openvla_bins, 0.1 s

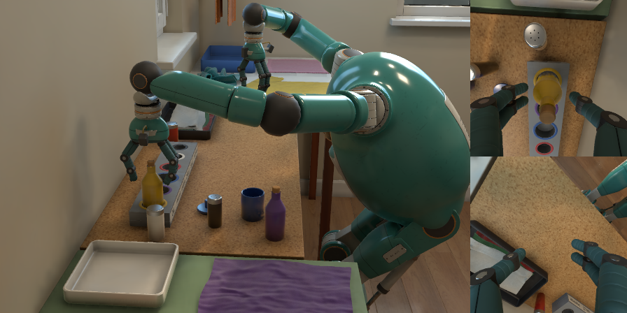R 59 -236 1957, 0 93 37, 65 29 -71, 71, tips 0 -45 146, 12 43 147, -12 43 147. L -196 45 1370, -1 93 37, -100 -4 7, 64, tips 0 41 145, 12 -40 147, -12 -40 147. Base. Camera 663, 0 -93 -37

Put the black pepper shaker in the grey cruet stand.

128 128 128 128 128 128 144 128 128 128 128 128 128 128 128 128 128 119 124 128 128 128 130 128 128 128 128 128 128 128 128 128 128 128 128
